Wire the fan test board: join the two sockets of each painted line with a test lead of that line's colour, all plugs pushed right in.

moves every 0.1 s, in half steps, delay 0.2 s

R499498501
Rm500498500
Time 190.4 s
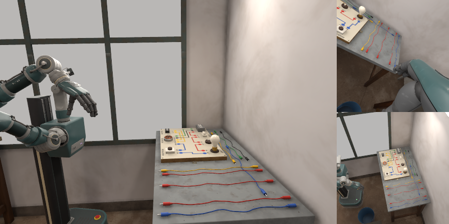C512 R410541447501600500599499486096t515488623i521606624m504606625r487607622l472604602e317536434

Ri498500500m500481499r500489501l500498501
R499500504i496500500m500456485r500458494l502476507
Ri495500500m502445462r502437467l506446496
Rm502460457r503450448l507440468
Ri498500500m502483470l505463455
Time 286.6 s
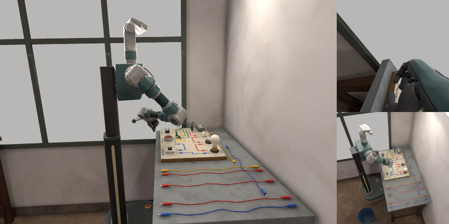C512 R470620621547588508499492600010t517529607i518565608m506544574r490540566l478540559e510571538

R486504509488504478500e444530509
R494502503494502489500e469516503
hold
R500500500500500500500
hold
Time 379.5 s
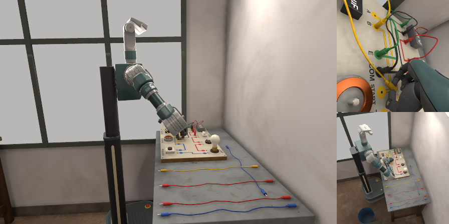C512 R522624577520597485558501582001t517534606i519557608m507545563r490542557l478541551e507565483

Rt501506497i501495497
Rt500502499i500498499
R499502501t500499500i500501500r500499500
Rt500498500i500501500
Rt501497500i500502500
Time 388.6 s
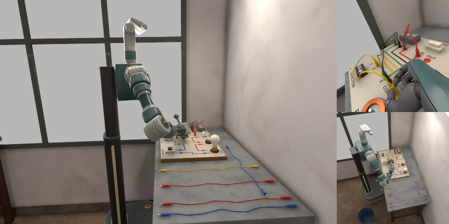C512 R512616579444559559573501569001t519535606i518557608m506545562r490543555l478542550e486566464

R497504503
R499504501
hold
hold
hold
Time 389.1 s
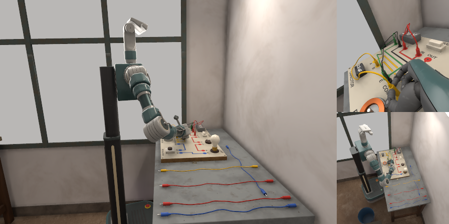C512 R512618579445559559573500568001t519535606i519557608m506545562r490543556l478542551e485567465

R500500497489502492500
R503500491479502482500
R505500489477500478500
R503500489477500478500t499510495i502489494
R501502493476500476500t499512493i502488492
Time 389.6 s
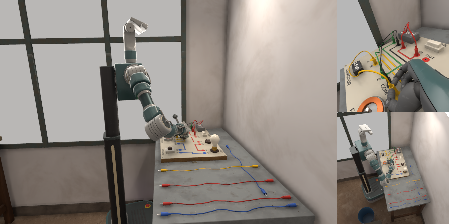C512 R513618579449566555573500568002t519535606i519557608m506545562r490543556l478542551e488564464

R500502497476502476500t500514492i503486491
R500500500476502476500t501516491i501485490
R500498503478500479500t502518490i499485490
R499500501486500486500t502516491i502485490
R499502499t502518490i503483489
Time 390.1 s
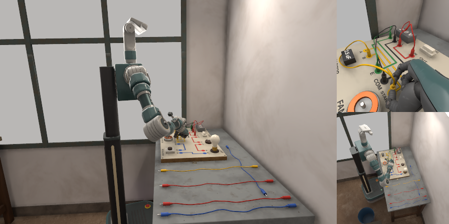C512 R514619576464585539573500568002t517535606i520557608m506545562r490543556l478542551e485566465

Rt502518489i504483488
hold
Rt503520487i504481486
R497506500t503524484i505478483
R497508500499498501500
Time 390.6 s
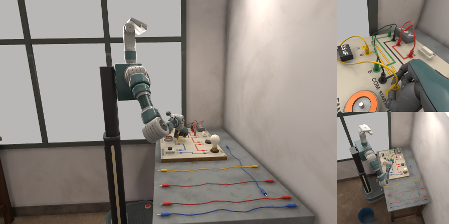C512 R514619576469589534574499568002t517535607i518557608m506545562r490543556l478542551e484568466

R496512499
R496514499t502524483
R496516499
R497516497
R497516497
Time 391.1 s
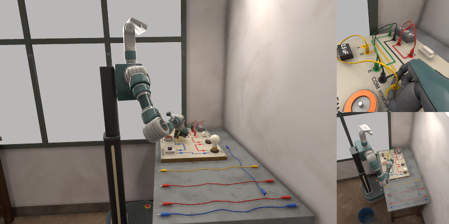C512 R514620576469589534573500568001t518535607i519557608m506545562r490543556l478542551e484568466

hold
hold
hold
R497508500t500514492i502486492
R497502500t500501499i500498499
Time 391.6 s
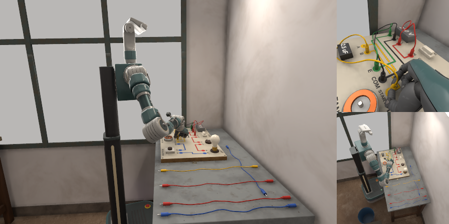C512 R515620576469589534573499568001t519535606i519557608m506545562r490543556l478542551e484568466

R499500501t500499500i500501500
R499498501497500497500t500498500i499502500
R497494503486500486500t500497500i500502500
R493488504473500476500t500497501i500502500
R493484504467500471500t499496500i499506500m500499504r500499502l500499501
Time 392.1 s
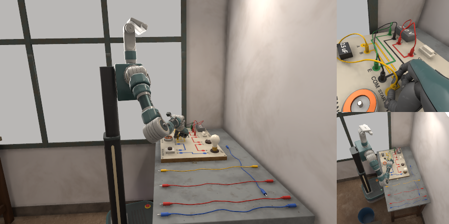C512 R515620576469589532573500568003t519533606i519559608m506545562r490543556l478542551e484568466

R496486504468500469500t499498500i499505500m500499506r500498506l501498504
R497490503480500481500m500500506r500499504l501497504
R499496501491500492500i499501500m500500506r500497504l501499504
Rm500499505r500498504l500500503
Rm500499504l500500503
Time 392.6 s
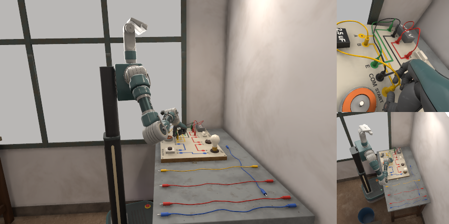C512 R515618576490599510573501568010t518529606i518564608m506544568r490541561l478540554e483575474

Rt499503500i500497500m500500503r500501503l501499503
R494500503t500505500i501495500r500501502
Ri501495500m500500501e506494494
R496500501501498499500t500503500i501495500
Ri501495500
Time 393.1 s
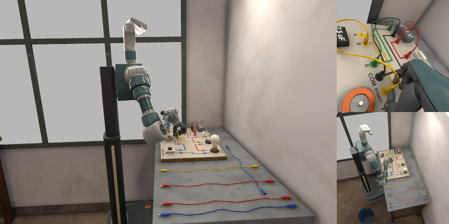C512 R515618576490599509573501568006t518532606i518562608m506544574r490540565l479539559e483575474

R499500501500500500500i500495500
Rt500498499i500499499
Rt500502498i500497498m500500499r500500499
Rt501504498i501496498m500500498r500500498l500500499
Ri501495498m500500497l500501498
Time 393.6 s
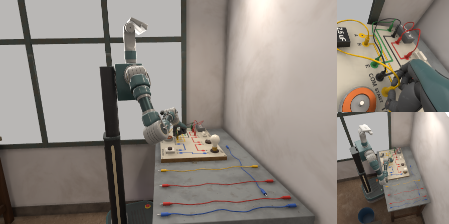C512 R515617576491599510573500569001t518534607i519557608m506544574r490540566l479539559e484574474

Rt500505498i501494497r500501498
Rt500506498i501493497m500500498
Rt500507497i501493496r500500498l500500499
Ri501492496m500500499
R496504501t501508496m500500499r500500499l500500499
R496508501t501509496i502491495
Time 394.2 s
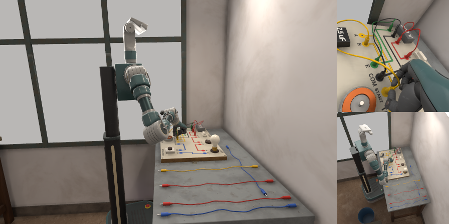C512 R515617576491599510573500569001t518534607i519556608m507544571r490541563l479540557e484574474

R496512501
R494514500500500500500t501510495i502490494m500500499r500501499l501500499
R494516500
R496518499t501511495i502488493m500500499
R496520499
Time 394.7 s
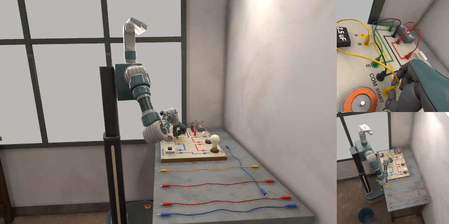C512 R514618576491599510573499569001t518534606i518557608m507544569r490541562l479540556e483574474

R496522499
R496520499t501512495i501486492m500500499r500500499l500500499
hold
R496510499t501513495i501485491m500500499r499500499
hold
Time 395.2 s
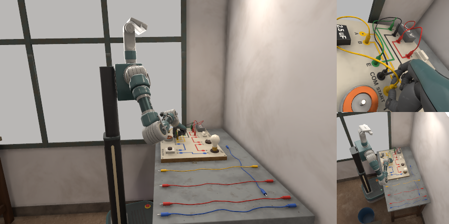C512 R514620576491599510573499569001t518535605i520557608m507544568r490541561l479540555e483574473

Rt502510496i501488493m500500499r500500499
R497506500t501503499i501495498m500501500r501500500
R500502500t500499500i501500500m500500501
R499500501t500498500i501501500m500500501
R497500500t500497501i501502500
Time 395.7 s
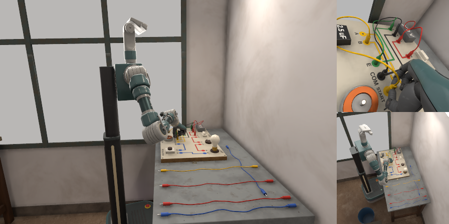C512 R514620576491599510573499569001t518535605i520557608m507544567r491541560l479540554e483574473

R496494501t500497501i500503500
R494486503499500501500t500495501i500507500m500500501r500500501l500500501
Rt500497500i498506499m500500503r499500502l500500502
R497494503t500499500i498503499m500500504r499498503l500499504
Rm500500504r500499503
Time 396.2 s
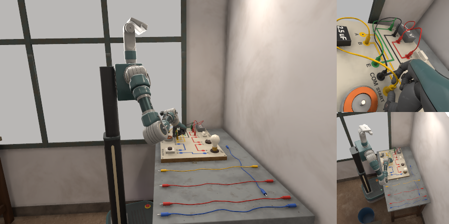C512 R514618576490599509573501569009t517529606i520563608m507544569r491541561l479540555e483574474

Rr500500502l500500502
Rt500503500i499497500m500500502r500500503l500500502
R497498503t500505500i500495500
R496496504501500499500
Ri501495500
Rt500502500i501495500
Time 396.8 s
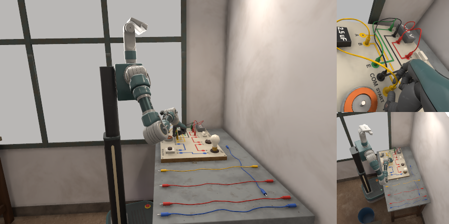C512 R514618576490599509573501569006t517531606i518562608m507544574r490540566l478539560e483574474

R496500501i500495500
Rt500502500i500495500
Rt500503500i500498500
Rt501503498i501496498r500501499l501500499
R499502501t502513492i503488492m500500497r500500498l501500497
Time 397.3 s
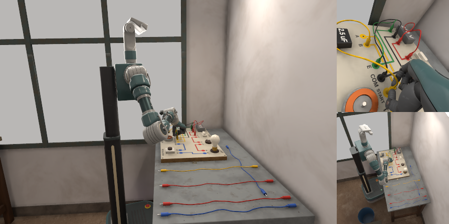C512 R514617577491599510573500569000t517535607i519555608m507544574r490540566l478539560e483575474

Rt503521485i505480484r500500497
Rt503523483i505479483m500500497r500500497l501500497
Rt504525483i506477483m500500497r500500497l501500497
Rm500500497r500500497
R500504500m500500497r500500497l500500498
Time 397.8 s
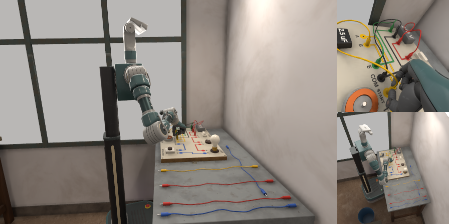C512 R514617577491599510573500569000t517535606i519555608m507544571r490540563l479539557e483575474

R499510499500498500500t504525482i505478482m500500497r500500497l500500498
R500514497
R500516497m500500497r500501498l500501498
R501520496
R501522496m500500497r499501498
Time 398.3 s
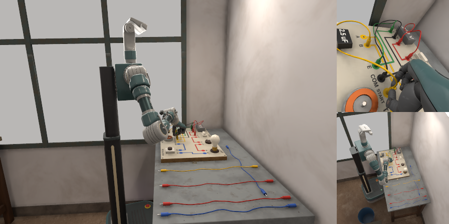C512 R514617577491599511572499569000t517535607i519555609m507544566r491540559l479539553e483574474

R500524497497500500500
R497524497m500501499r499501499l500501499
hold
R496518499
Rt504525482r500502499l500501500
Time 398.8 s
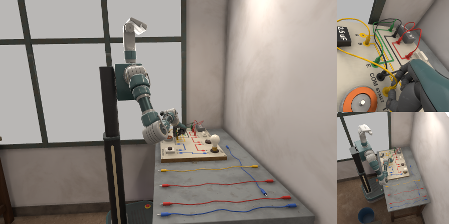C512 R514619576491599511572499569000t517535607i519554607m507544563r490541557l479540552e483574473

hold
R496516499t503520488i503483489r500501500
R497508500t501507497i501493497r500499500
R497502500t500499500i500500501l500499500
R500500500i500501500r500499500
R499498499t500498500i500503500
R501492496t500497500i500504500
